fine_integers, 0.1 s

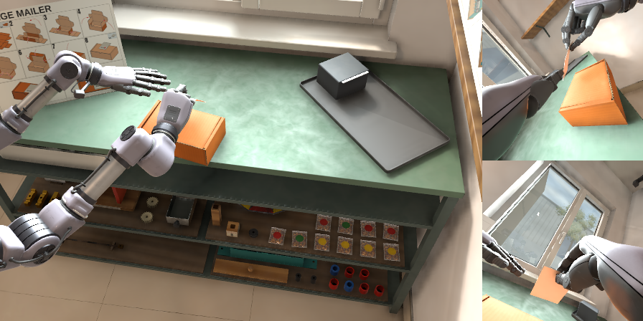R 790 -38 985, 66 55 -51, 48 22 85, 0, tips 15 42 124, 21 52 125, 5 55 125, -12 43 56, -28 40 50. L 742 118 892, 30 -23 -93, -79 49 -37, 28, tips 56 -104 74, 30 -140 101, 5 -153 103, -20 -144 98, -44 -122 85. Base. Camera 302 -908 1866, 41 51 -76, 77 -64 -2
78960,-3766,98491,11949,21524,13071,0,1531,4187,12362,2087,5225,12496,500,5504,12489,-1177,4282,5570,-2781,4044,5049,74235,11768,89205,-14172,25770,-5203,2759,5588,-10388,7440,2986,-13993,10121,500,-15300,10302,-2005,-14418,9780,-4429,-12215,8543,0,0,0

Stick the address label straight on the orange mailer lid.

79043,-4097,96530,12474,21365,13409,0,1782,5093,12057,1991,4583,12248,500,5268,12344,-1156,4203,5616,-2760,4051,5042,74221,11758,89204,-14178,25777,-5195,2789,5640,-10337,7404,2984,-14281,9734,500,-15384,10239,-2048,-14412,9786,-4392,-12168,8596,12,-13,0
